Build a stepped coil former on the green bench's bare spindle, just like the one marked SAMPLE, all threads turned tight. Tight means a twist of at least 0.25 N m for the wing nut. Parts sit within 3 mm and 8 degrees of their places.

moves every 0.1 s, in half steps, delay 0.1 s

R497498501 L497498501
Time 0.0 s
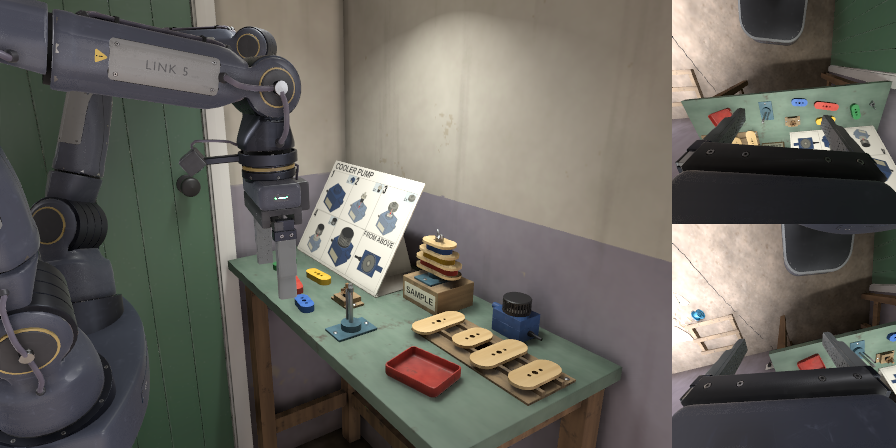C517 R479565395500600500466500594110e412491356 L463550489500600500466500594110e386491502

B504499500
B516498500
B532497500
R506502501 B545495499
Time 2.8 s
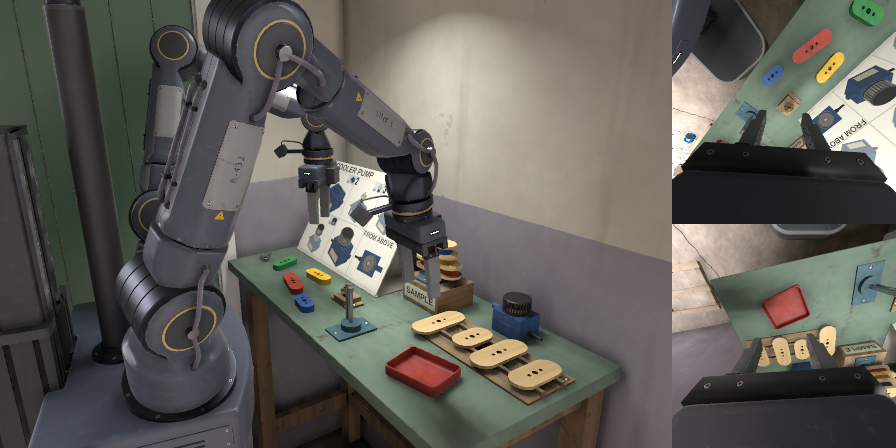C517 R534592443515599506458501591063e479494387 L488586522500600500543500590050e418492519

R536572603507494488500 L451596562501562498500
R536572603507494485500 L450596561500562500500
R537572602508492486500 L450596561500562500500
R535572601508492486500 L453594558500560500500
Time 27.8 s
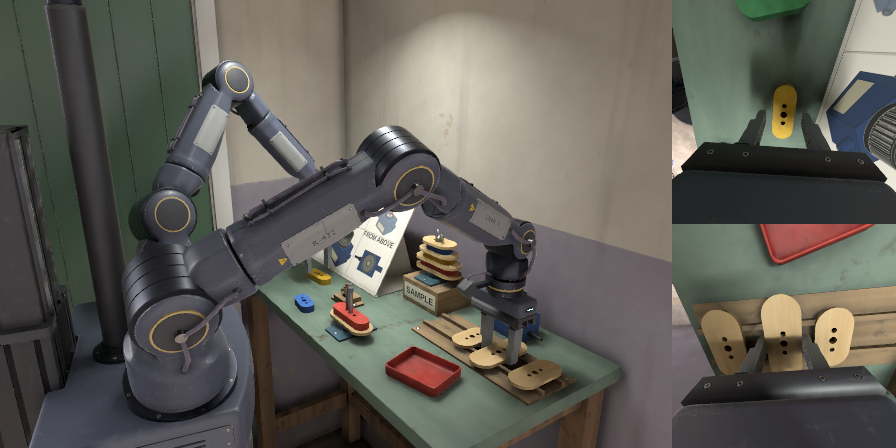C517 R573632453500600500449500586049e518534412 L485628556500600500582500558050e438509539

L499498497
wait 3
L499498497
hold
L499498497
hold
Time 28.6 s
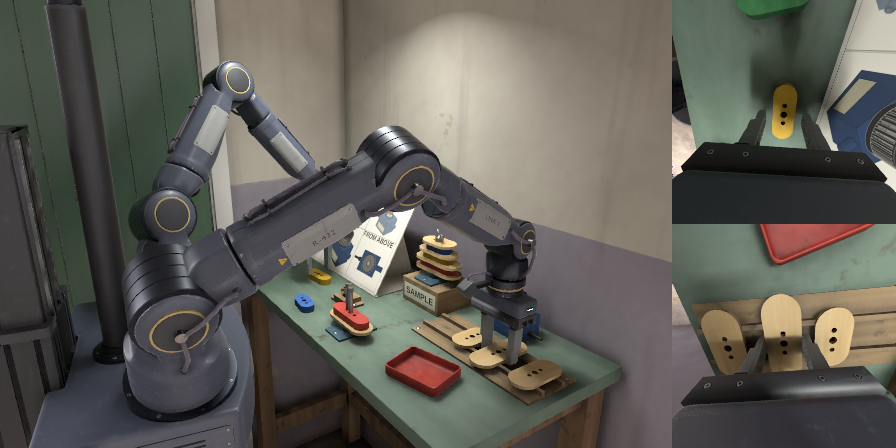C517 R573632453500600500449500586049e518534412 L485628555500600500582500558050e439509539

hold
R498470499e496490491
R493438500500496500500
R476408509500486500500
R454400519500472500500
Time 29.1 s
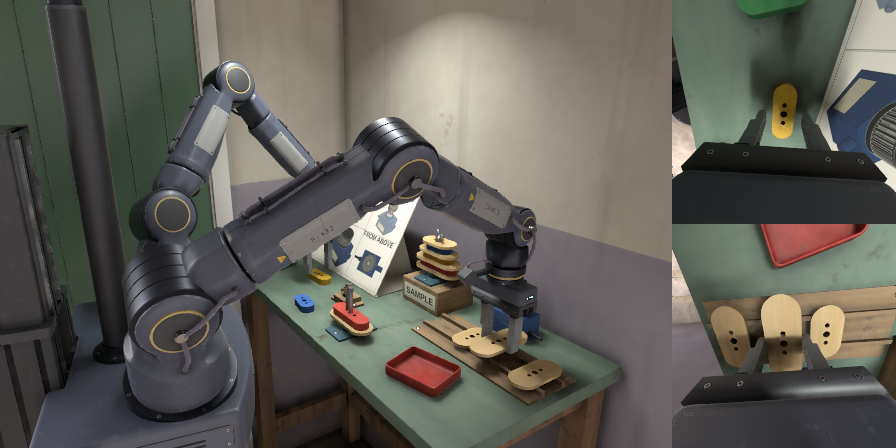C517 R572624453500600500448500585049e517531411 L485628555500600500582500558050e439509538

R429406532500454500500
R411426540500442500500
R399454547500434500500
R396470549500432500500
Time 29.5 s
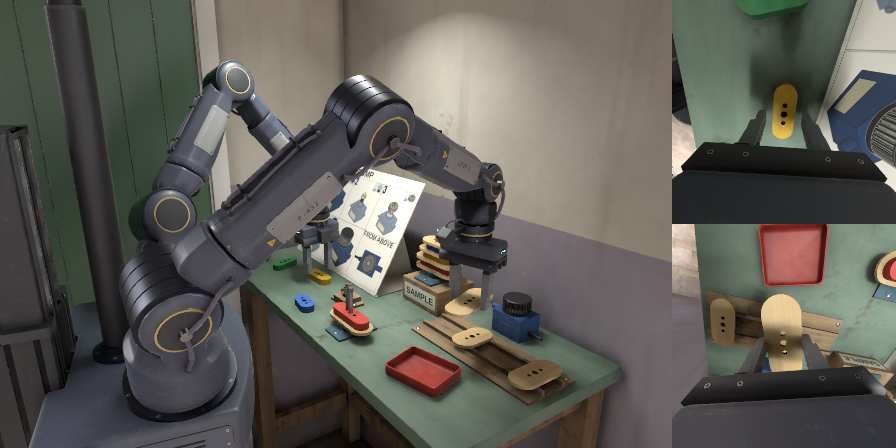C517 R557607461500600500423500563049e509518408 L485628555500600500582500558050e439509539

R390480551499428502500
R394488548499430502500
R392492547500432500500
R391490549500430500500
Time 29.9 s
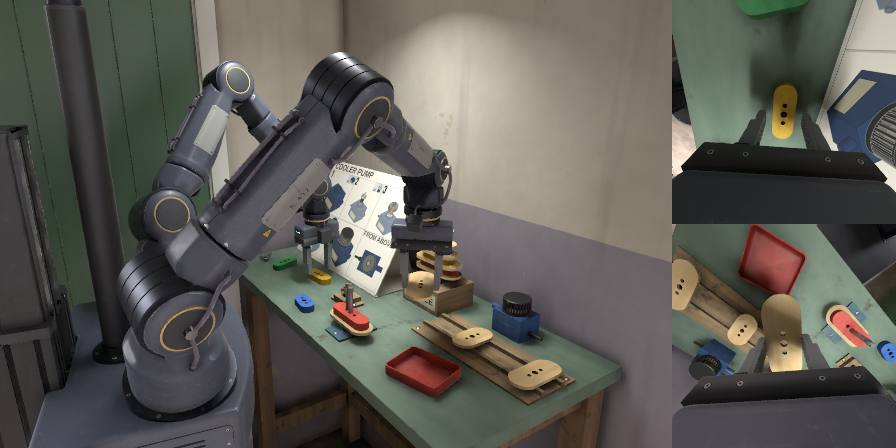C517 R536603471500600500402500518049e502511409 L485628555500600500582500558050e439509539

R391490549500430500500
R394494548500432500500
R403500545502436501500
R420506536501448503500
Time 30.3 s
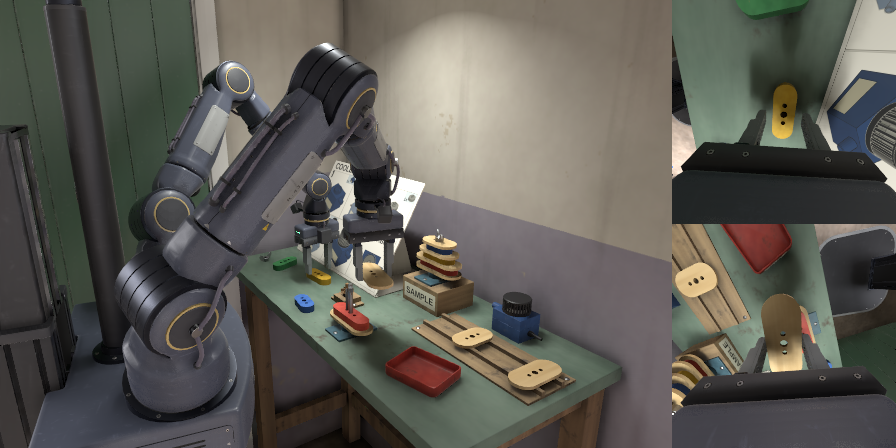C517 R514602482501600500405501469049e498508413 L485628555500600500582500558050e439509539

R447516522499466502500
R474520508500484500500
R490518501
R498512499
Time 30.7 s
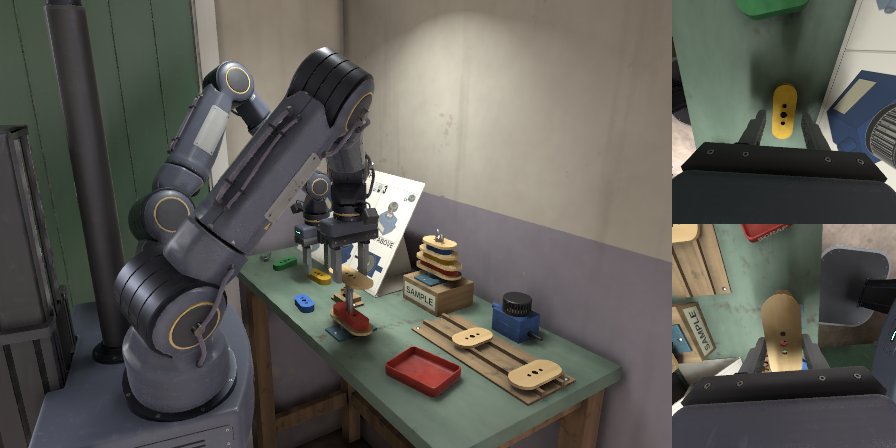C517 R505606486500600499414500450049e497509418 L485628555500600500582500558050e439509539

R501506498
hold
R499500497
hold
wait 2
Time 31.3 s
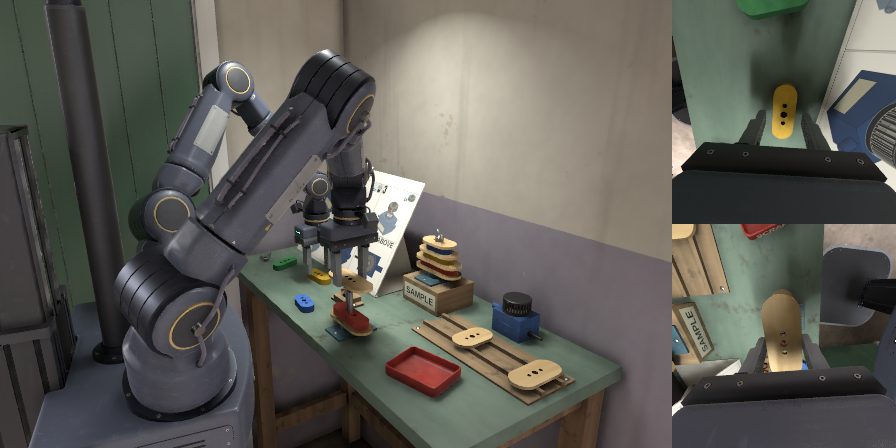C517 R505607486500600500414500450049e498510418 L485628555500600500582500558050e439509539

R499498497
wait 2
R499502497
R499506497e508506498
R498512496
R498514496
R499510497
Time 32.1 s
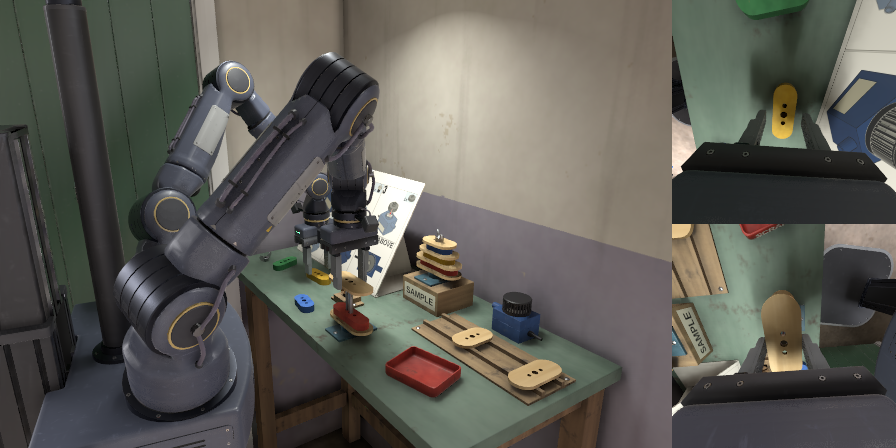C517 R505609486500600500414500450049e499511418 L485628555500600500582500558050e439509539

hold
hold
hold
R498510499
R498526499
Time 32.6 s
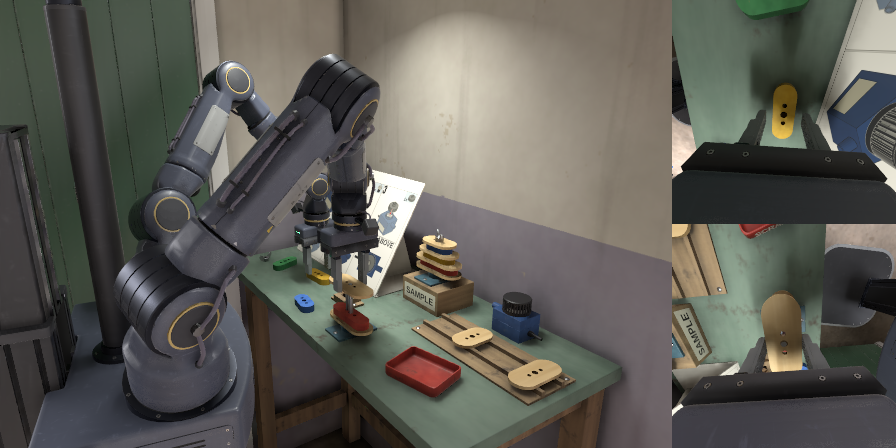C517 R505610486500600500413500450049e499511419 L485628555500600500582500558050e439509539

R499550497
R499564497
R498556496
R498536499
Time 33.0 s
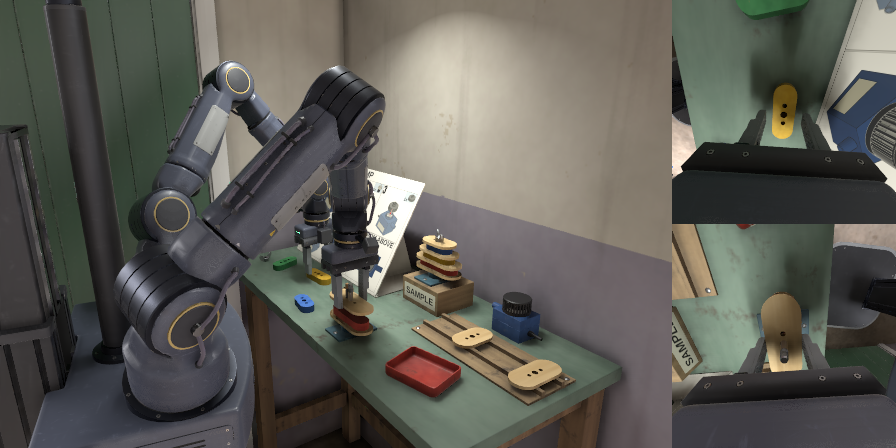C517 R505621486500600500414499450049e501515422 L485628555500600500582500558050e439509539

R498518499
R499508497501498498515
R499502497
R499500497500500500500
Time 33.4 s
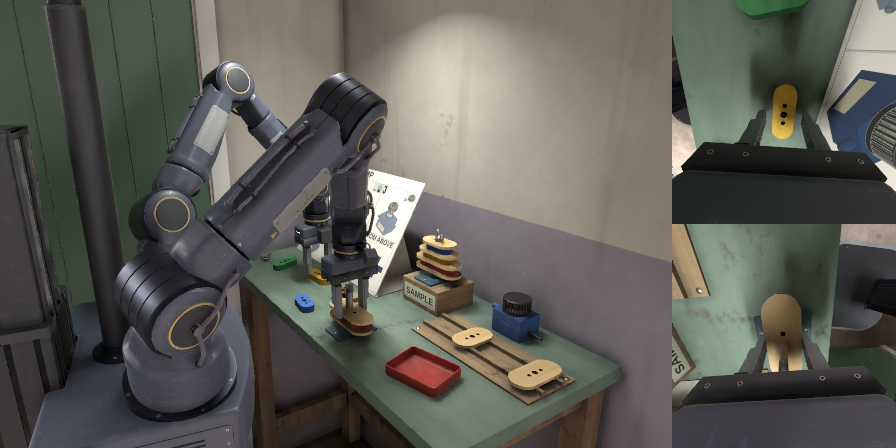C517 R505625486500600500414500449049e502517424 L485628555500600500582500558050e439509539

hold
hold
hold
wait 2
R500470496500502500500 L499512497
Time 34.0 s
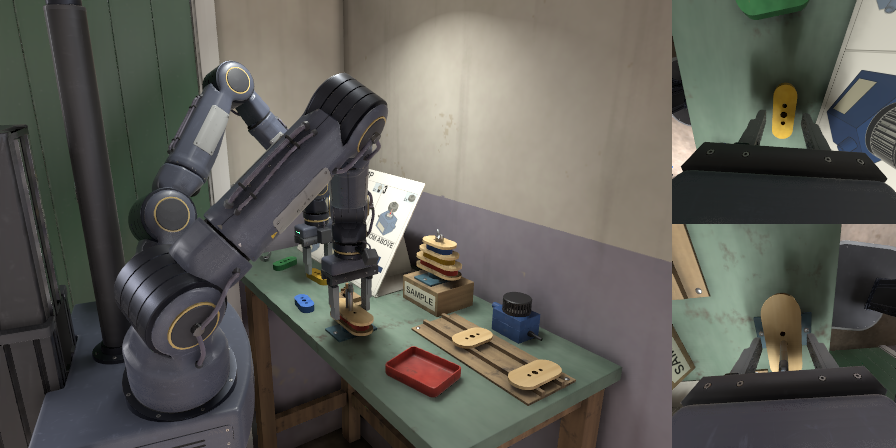C517 R505625486500600500414500450064e502517425 L485628555500600500582500558050e439509539

R507444488500506500500 L499524497
R528432461501522498500 L499526497
R551442430500538500500 L498518499
R571462409502552501500 L499508497
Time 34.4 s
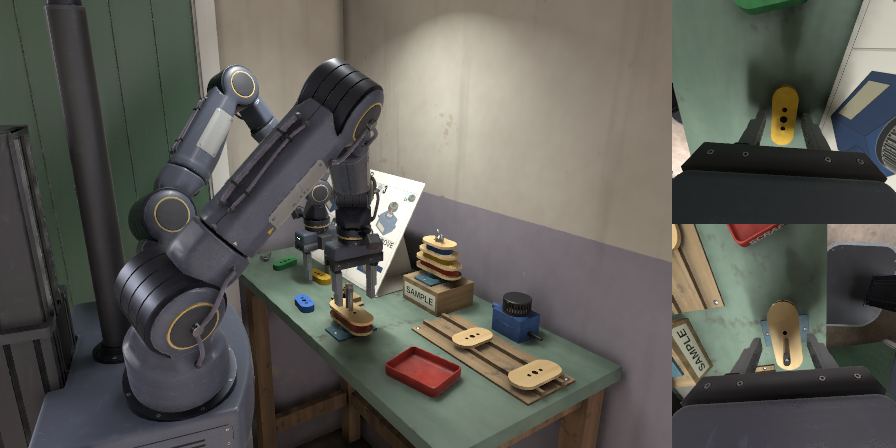C517 R508615481501600500409501458064e500512419 L486633555500600500582500558050e441511540

R583486405500558500500 L499502497501500498460
R587500410500560500500 L499498497501500498460
R595502412500562500500 L497498501500500500460
R601502418500562500500 L498498499500500500460
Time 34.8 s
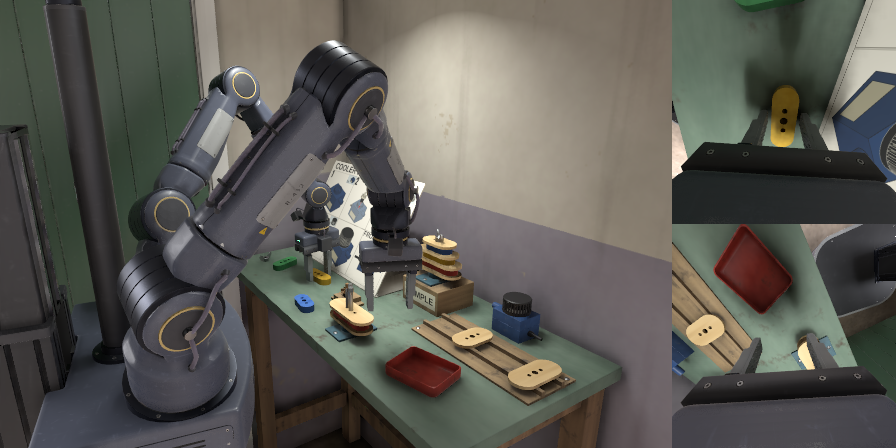C517 R526612463500600500400500499064e500508405 L486634555500600500582499558038e442511540

R600504427500560500500 L499498497500500500466
R608504432500562500500
R609502439500560500500
R612502446500560500500 L498500499
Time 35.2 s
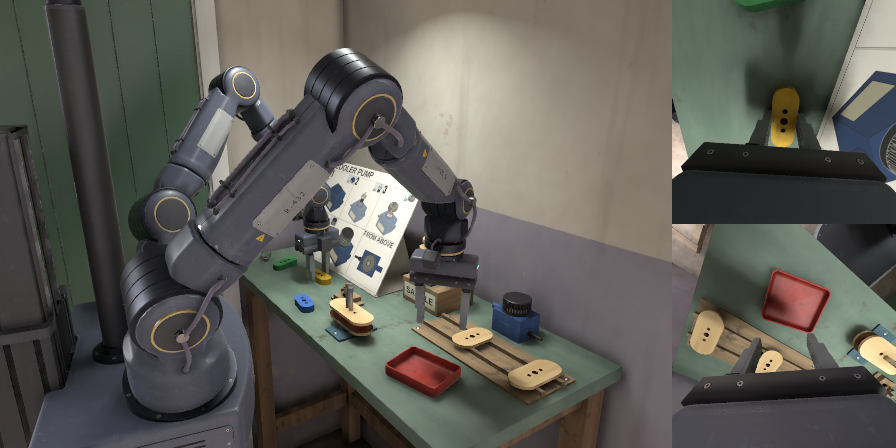C517 R547613448500600500409499541064e504510398 L486634555500600500582500558033e442511540

R618504452498560499500
R618510459498558499500
R613518467501556498500
R589538476501544498500
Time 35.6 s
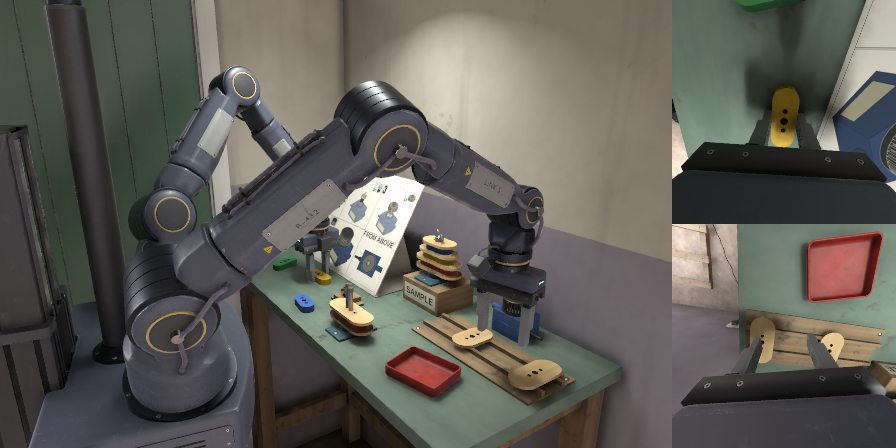C517 R572614438499600500434500575064e512519399 L486634555500600500582500558033e441511540

R562556486499530497500
R534554495498516499500
R513540498
R501524498501500498500
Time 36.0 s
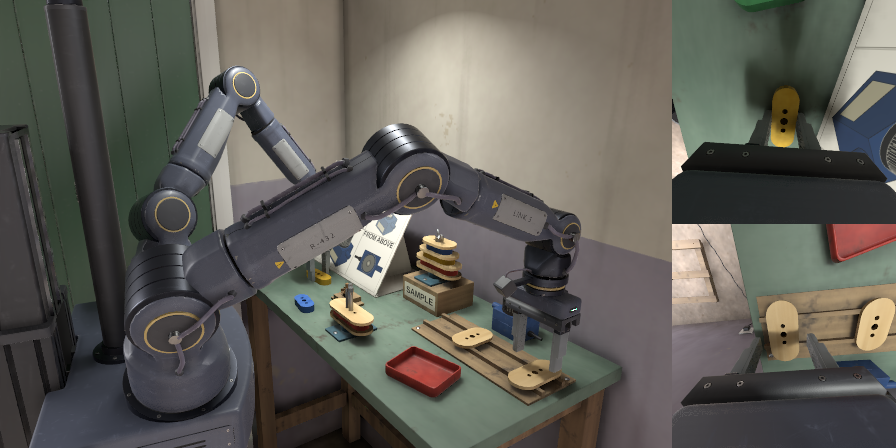C517 R583624436499600500450500587064e519532403 L486634555500600500582500558033e441511540

R498516499
R497506501
hold
hold
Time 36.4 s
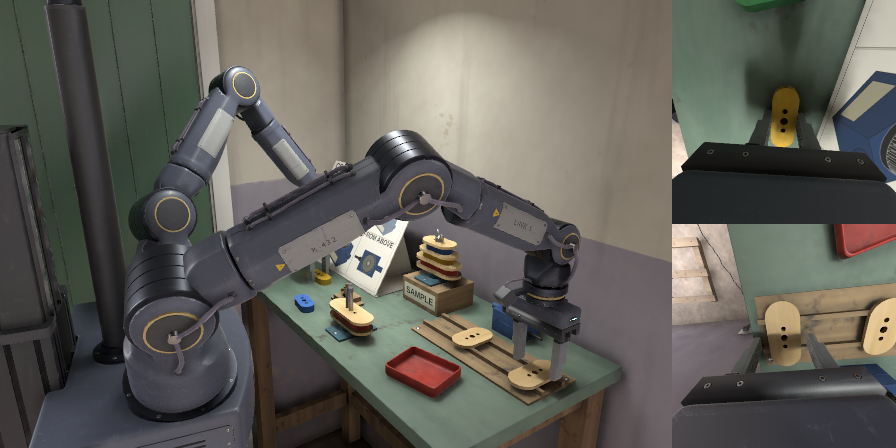C517 R583627436500600500450500587064e520534403 L486634555500600500582500558033e441511540

hold
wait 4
L499468495
L501436487
L510408464500502500500
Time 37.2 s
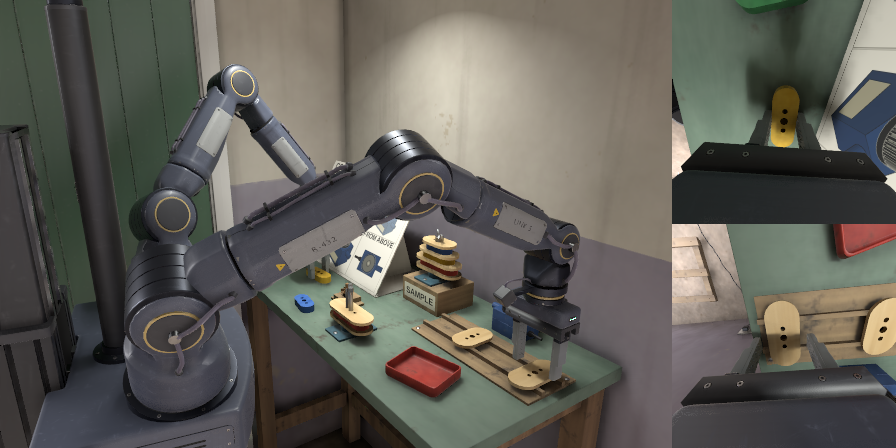C517 R583627436500600500450500587064e520534404 L486630555500600500582500558033e441510540

L516402438
L525410412500504500500
R498498499 L526430394
L531452383500504500500
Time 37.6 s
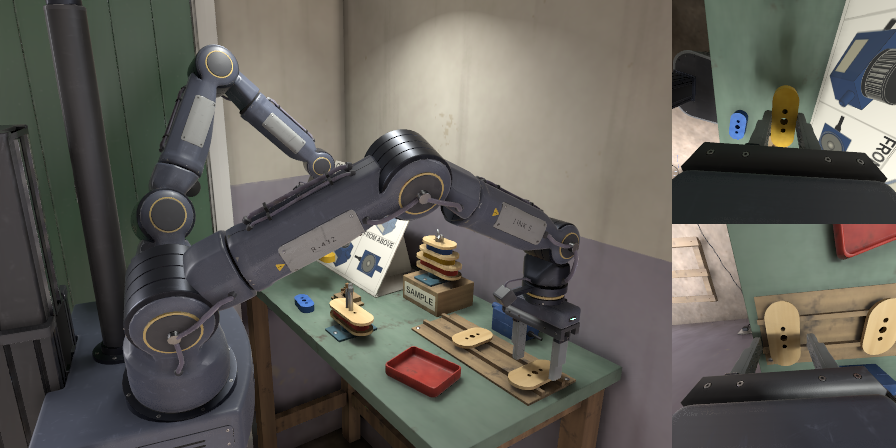C517 R583627436500600500450500587064e520534404 L489612541500600500583499556033e433501531

L533466380500504500500
L534472378498504499500
L532476377497504501500
L532476372498506499500
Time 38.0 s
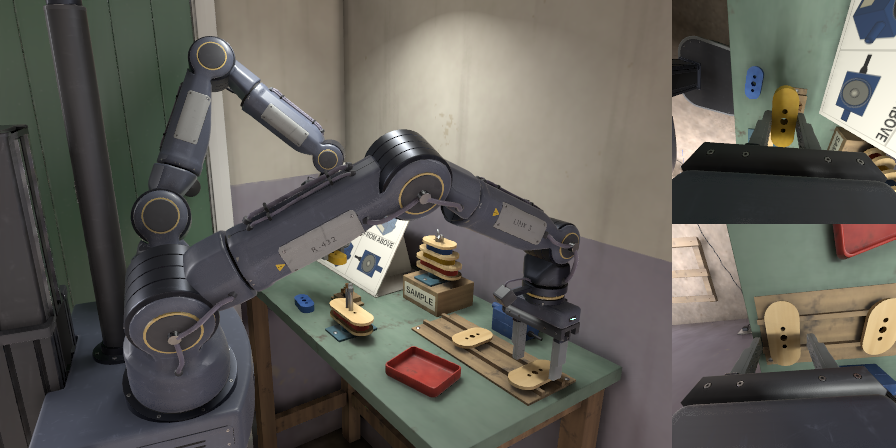C517 R583627436500600500450500587064e520534404 L496605516500600500584500554033e434497523

L533480380500504500500
L530486388500504500500
L525494403
L515508437498502499500
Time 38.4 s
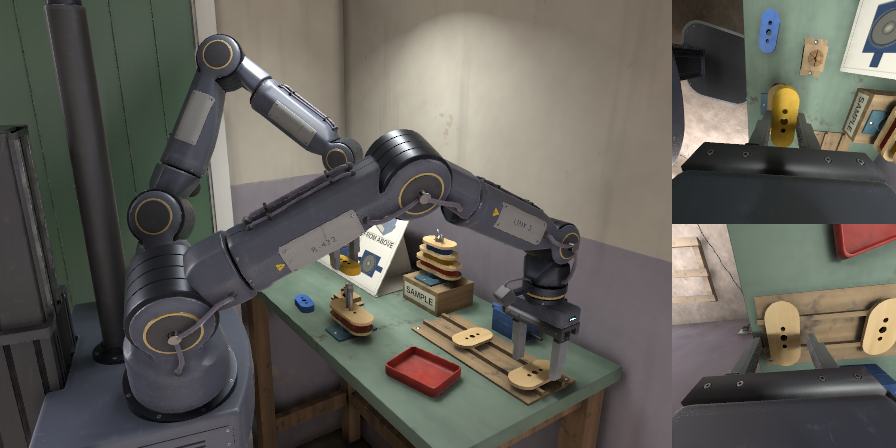C517 R583627436500600500450500586064e520534404 L503601492500600501586500551033e442497516

L509518466498502499500
L501520491
L498514499
L497506501
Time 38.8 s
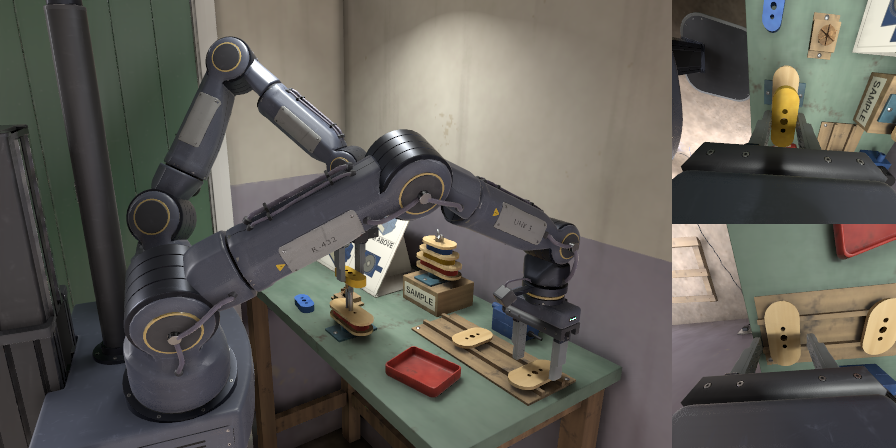C517 R583627436500600500450500586064e520534404 L505605486500600500586500550033e448499512

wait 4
L499500502
hold
hold
L497498501
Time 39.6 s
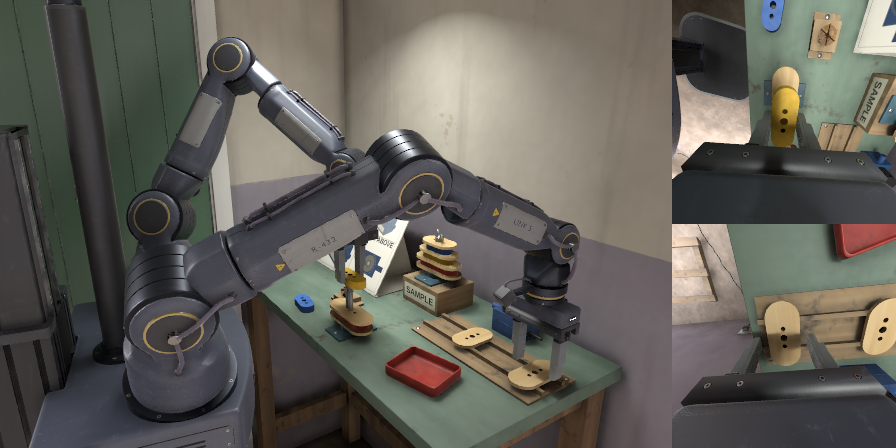C517 R583627436500600500450500587064e520534404 L505605486500600500586500550033e448499512

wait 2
L497502501
L497508501
L498514499
L498516499
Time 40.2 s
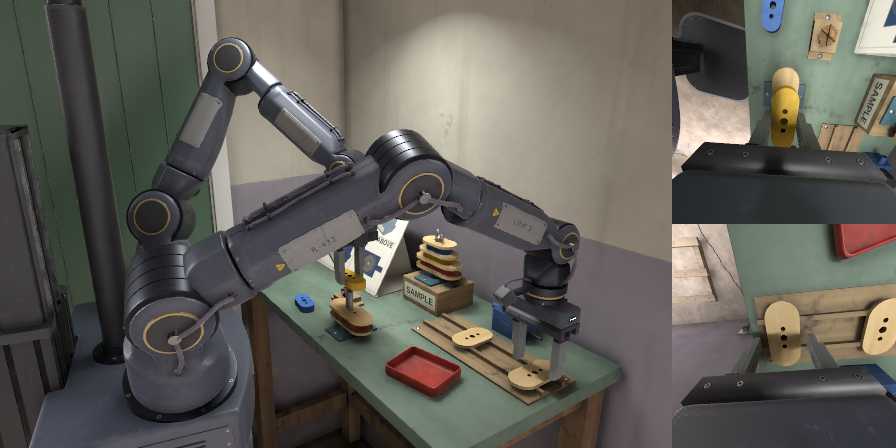C517 R583627436500600500450500587064e520534404 L505607486500600500586500550033e448499512

hold
hold
hold
L498512499
L498526499
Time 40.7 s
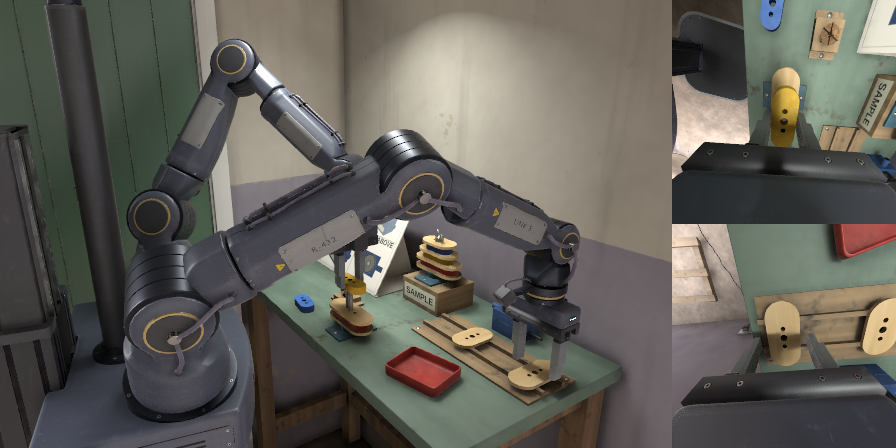C517 R583627436500600500450500587064e520534404 L505608486500600500586500551033e450500512

L497544501
L497552501
L497548501
L497532501
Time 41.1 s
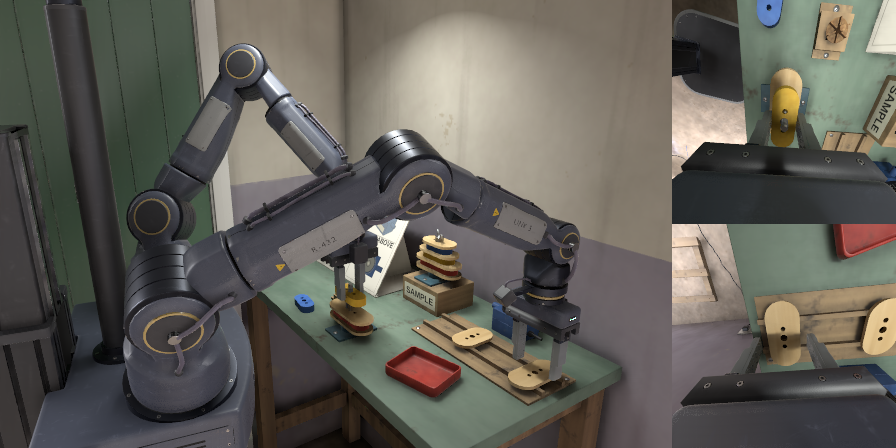C517 R583627436500600500450500587064e520534404 L505616486500600500586500550033e455502512

L497518501
L497510501500500500514
hold
hold
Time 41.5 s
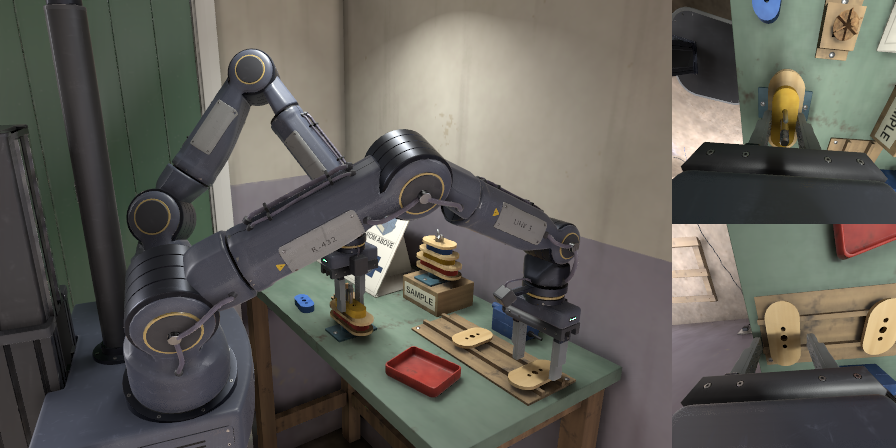C517 R583627436500600500450500587064e520534404 L505622486500600500586500550033e458504511

hold
L500500500
hold
hold
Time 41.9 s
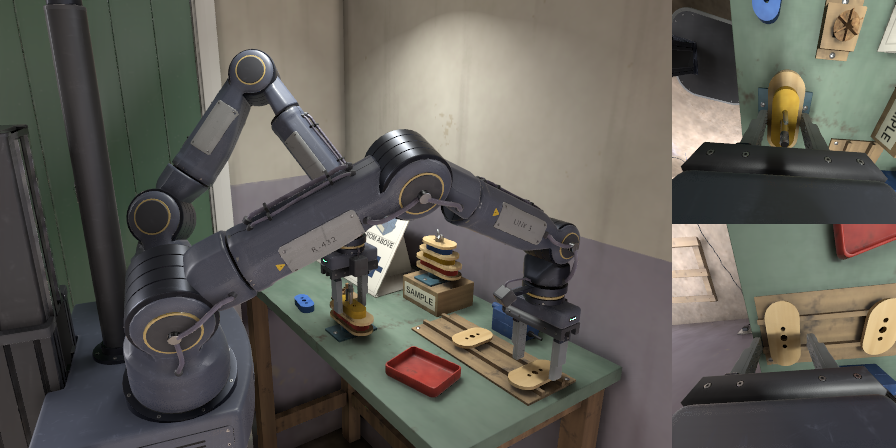C517 R583627436500600500450500586064e520534404 L505622486500600500586500550047e458505511

hold
R497510501 L495468504
R497520501 L491436511501498498500
R497522501 L482410529501496498500
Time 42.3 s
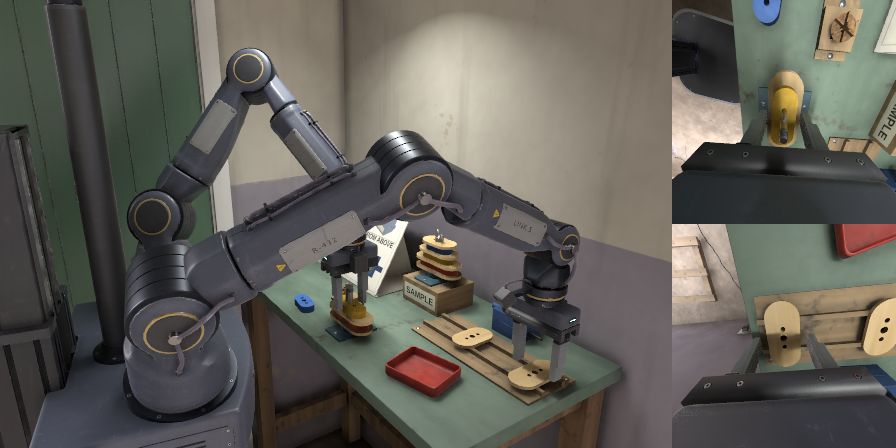C517 R583629436500600500450500586064e520534404 L504618487500600500586500551047e457504511

R498514499 L470404550500494500500
R498506499 L453410567499490502500
R497500501500500500460 L434424575499486502500
R497498501500500500460 L414442570502484501500
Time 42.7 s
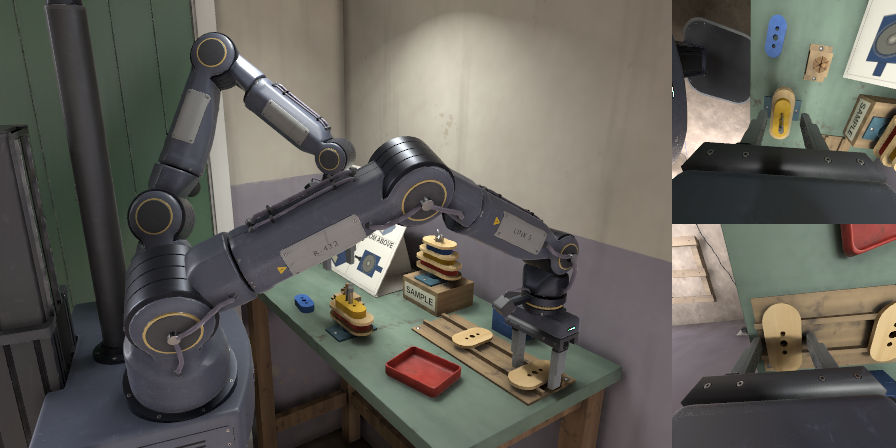C517 R583632436500600500450500587064e521536404 L497600497501600500583500555047e439496516

R498498499500500500460 L398454558502484501500
R498498499500500500460 L385462536500484500500
R498498499500500500490 L383466516500484500500
R497498501500500500490 L396472498502486501500
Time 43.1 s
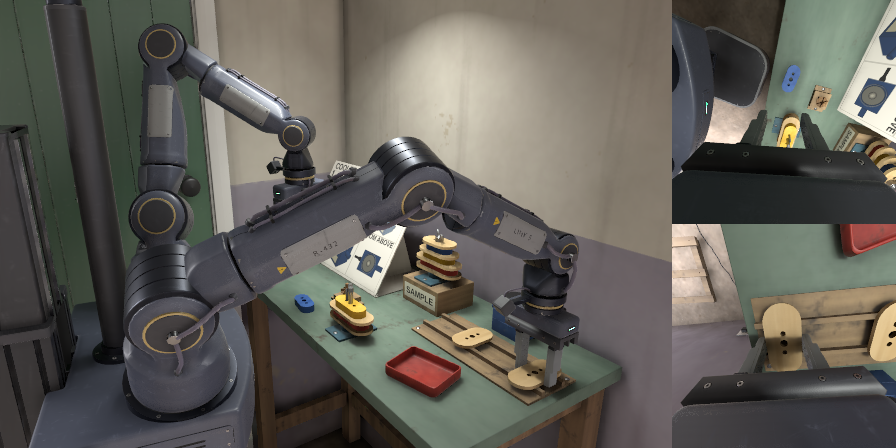C517 R583631436500600500450500587049e521536404 L476590508501600500576499565047e413491517

R498498499500500500490 L422480490501490503500
L454490491
hold
L498500499500500500500
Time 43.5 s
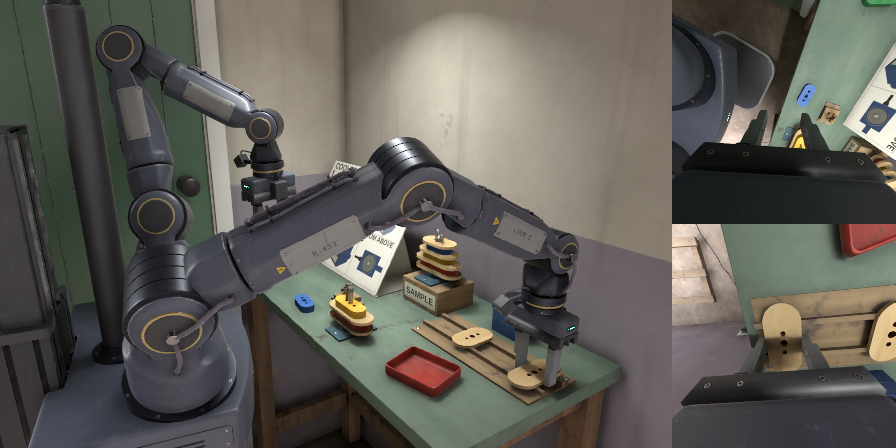C517 R583631436500600500450500587049e521537404 L463587507500600500573500569047e394492514

hold
hold
hold
R487472506500494500500e493484491
R472446516500484500500
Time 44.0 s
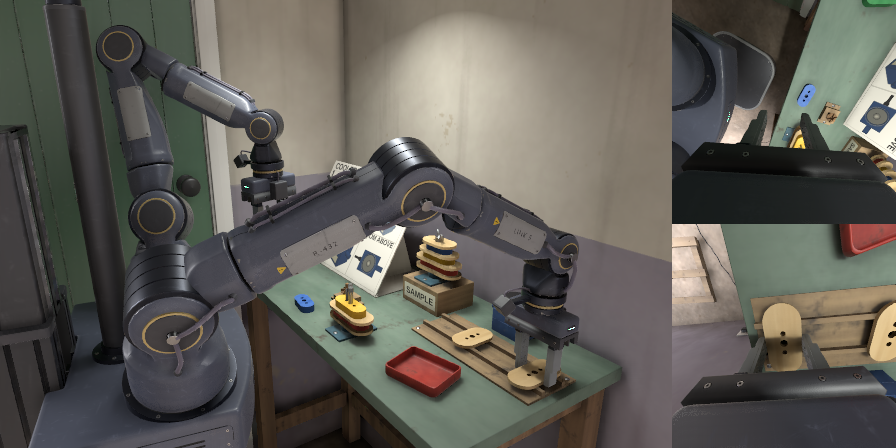C517 R583631436500600500450500586049e521537404 L463587507500600500572500569047e394492514

R443430536501468498500
R415434552500452500500
R397444562500442500500
R393454566500440500500
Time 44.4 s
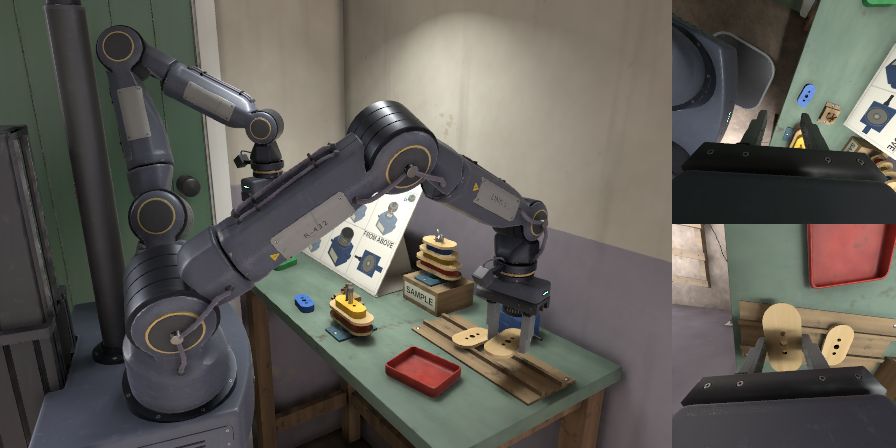C517 R570618444500600500429500571049e515525403 L463587507500600500572500569047e394492514

R389460569500438500500
R389462569499438502500
R390464567499438502500
R389464569500436500500
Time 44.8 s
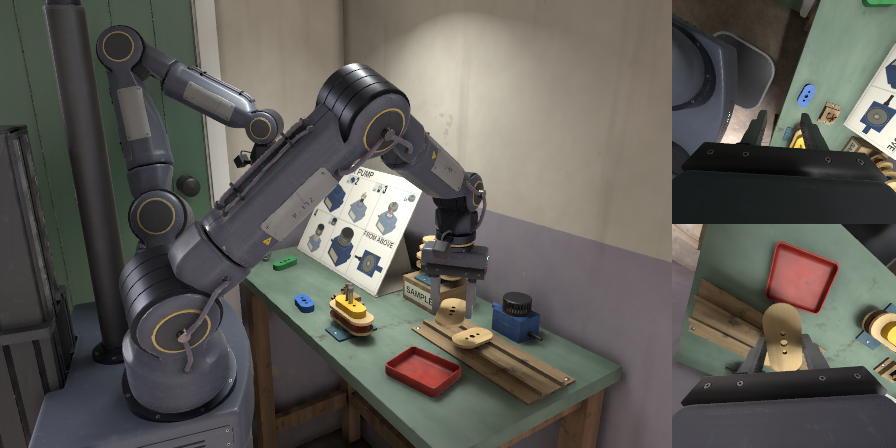C517 R548610458500600500406500534049e507514404 L463587507500600500572500569047e394492514

R389464569500436500500
R390466567500438500500
R389468569499438502500
R390474567499438502500
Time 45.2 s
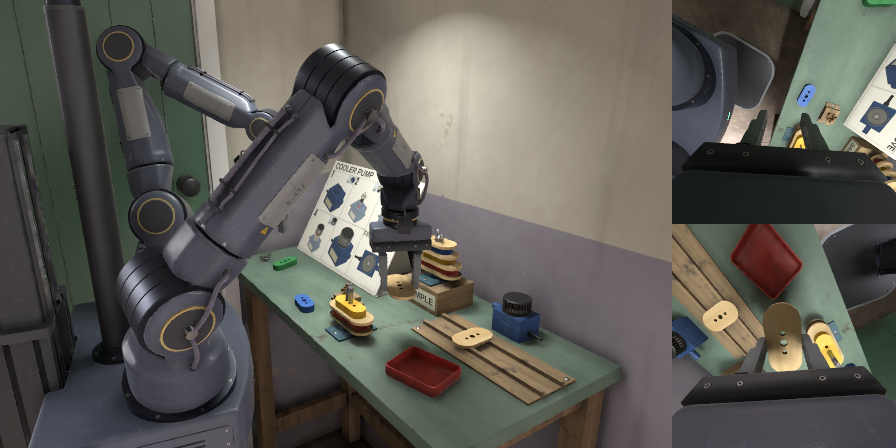C517 R526603473501600500401501489049e500509408 L463587507500600500572500569047e394492514

R397488562500442500500
R414502551502452501500
R443518533502468501500
R475528515500486500500
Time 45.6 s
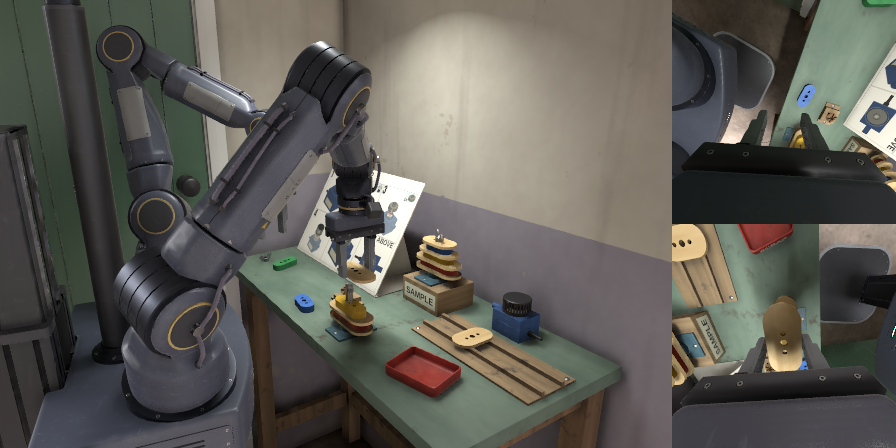C517 R506602485500600500412500453049e497507415 L463587507500600500572500569047e394492514

R492526502500496500500
R498516499
hold
hold
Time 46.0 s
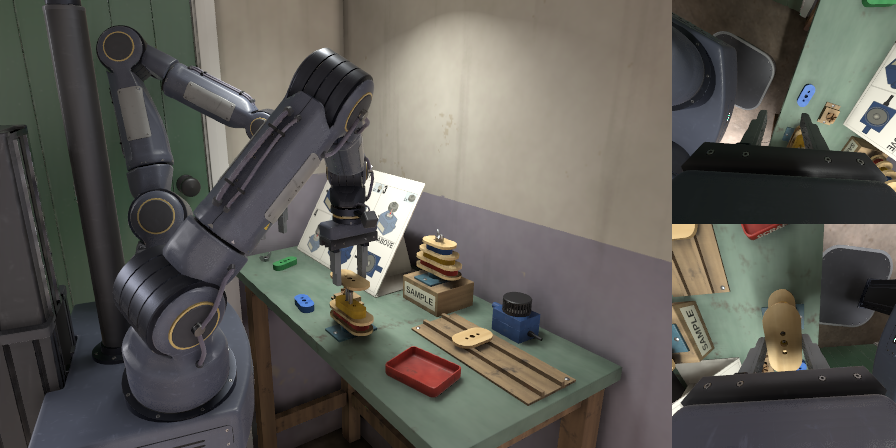C517 R505607486500600500414500449049e497509418 L463587507500600500572500569047e394492514

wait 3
R499500497
hold
hold
R499498497
hold
hold
R498502499
R498506499
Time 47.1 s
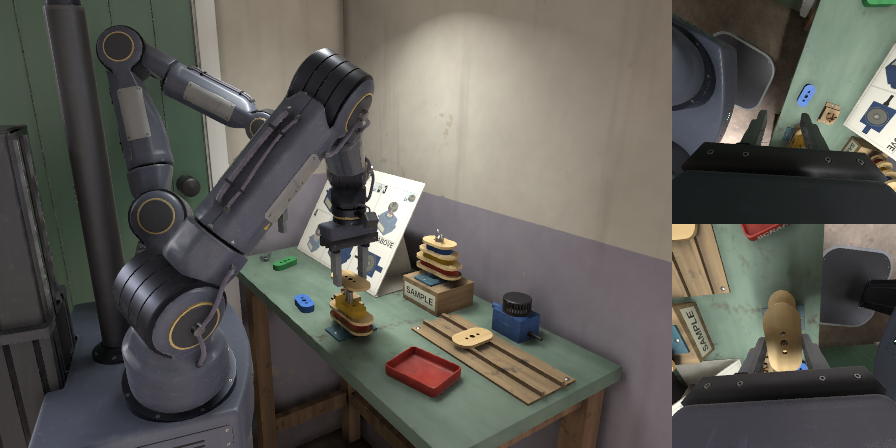C517 R505607486500600500414500449049e497509418 L463587507500600500572500569047e394492514

R498512499
R498514499
R499510497
R499504497
